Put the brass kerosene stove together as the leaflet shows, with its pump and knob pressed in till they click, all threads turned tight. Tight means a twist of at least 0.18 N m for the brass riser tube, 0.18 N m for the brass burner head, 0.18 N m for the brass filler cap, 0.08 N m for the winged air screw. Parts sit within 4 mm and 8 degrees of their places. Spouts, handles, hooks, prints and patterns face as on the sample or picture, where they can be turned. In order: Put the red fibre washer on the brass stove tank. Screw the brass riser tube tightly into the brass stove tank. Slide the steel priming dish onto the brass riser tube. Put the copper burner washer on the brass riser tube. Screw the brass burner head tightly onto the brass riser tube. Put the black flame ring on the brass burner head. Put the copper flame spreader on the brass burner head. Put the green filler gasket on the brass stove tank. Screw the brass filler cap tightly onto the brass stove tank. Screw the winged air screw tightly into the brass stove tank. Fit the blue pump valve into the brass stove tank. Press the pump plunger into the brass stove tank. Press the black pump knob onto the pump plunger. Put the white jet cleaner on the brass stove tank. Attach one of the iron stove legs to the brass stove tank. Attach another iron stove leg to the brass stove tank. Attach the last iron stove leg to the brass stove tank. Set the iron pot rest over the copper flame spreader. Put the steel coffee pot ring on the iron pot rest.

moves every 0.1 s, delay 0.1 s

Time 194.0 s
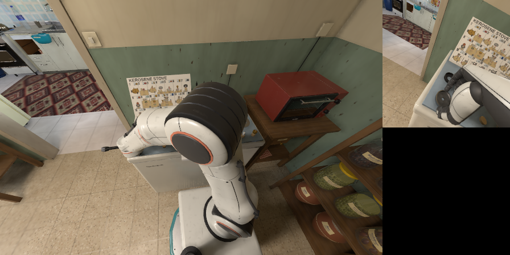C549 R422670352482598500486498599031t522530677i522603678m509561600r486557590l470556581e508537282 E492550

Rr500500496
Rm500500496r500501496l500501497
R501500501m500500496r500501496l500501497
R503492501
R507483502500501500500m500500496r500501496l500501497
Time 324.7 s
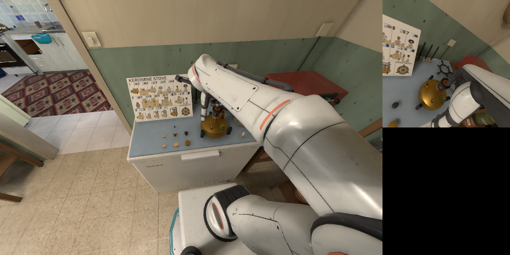C549 R525615372501600500554500584072t522500677i522625678m509562605r486557594l470556584e543534244 E492550

R481532493t500509500i500489500
R480533492t500512500i500489500
R479534492t500510500i500489500
R479534492t500510500i500495500
R479534493t500510500i500495500
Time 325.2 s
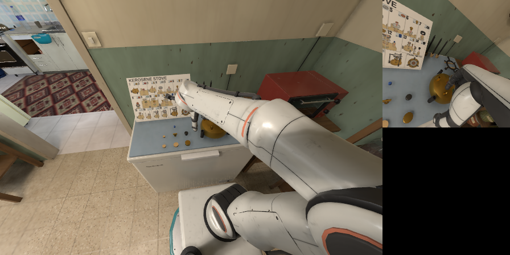C549 R513633368501600500554500584051t522513677i522608678m509562605r486557594l470555584e543532251 E492550

R479534492t500510500
R480533493t500510500
R480531493t500501500i500496500
R481529493t499499500i499499500
R483527494t499503500
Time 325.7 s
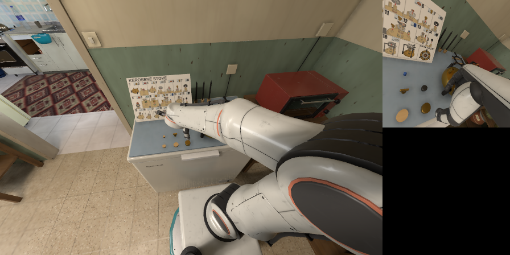C549 R502651364501600500554500584040t522522677i522604678m509562605r486557594l470555584e538531262 E492550

R488524495t500505499i500498499
R492521497t500502500i500501500
R496516498t500502500i500501500
R498512499
R500508499t500502500
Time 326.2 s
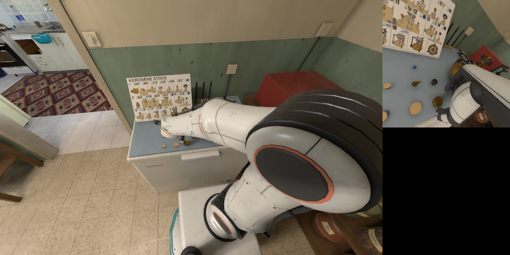C549 R497662362500600500554500584036t521527677i521605678m509562605r486557594l470555584e533531269 E492550

R501505500
R501503500
hold
hold
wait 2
R500504499t500504500i500496500
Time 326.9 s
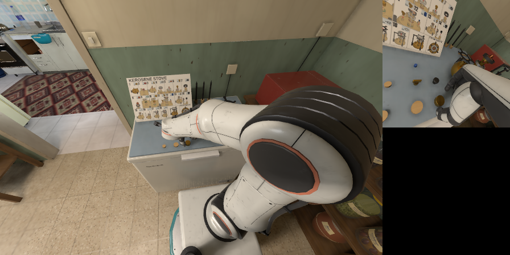C549 R497663362500600500554500584035t521527677i521605678m509562605r486557594l470555584e532531270 E492550

R500509499500499500500t500506500i500495500
R501512500i500495500
R501512500t500505500i500494500
R501510500t500504500i500494500
R500506500t500504500i500494500
